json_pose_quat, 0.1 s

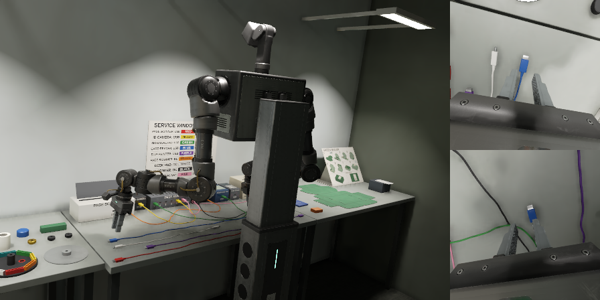R 279 -224 818, 2 -17 -98, -100 -8 0, 29. L 227 520 818, -1 18 -98, 100 6 0, 29. Base. Camera -1192 1019 1436, 81 -57 -17, -56 -82 10
{"right": {"position": [0.279, -0.224, 0.818], "rotation": [0.059, 0.733, -0.674, 0.065], "gripper": 0.029}, "left": {"position": [0.227, 0.520, 0.818], "rotation": [0.064, -0.681, -0.727, -0.061], "gripper": 0.029}, "base": [0.000, 0.000, 0.000]}

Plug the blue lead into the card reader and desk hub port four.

{"right": {"position": [0.277, -0.225, 0.816], "rotation": [0.059, 0.728, -0.680, 0.064]}, "left": {"position": [0.224, 0.523, 0.815], "rotation": [0.064, -0.672, -0.736, -0.060]}}
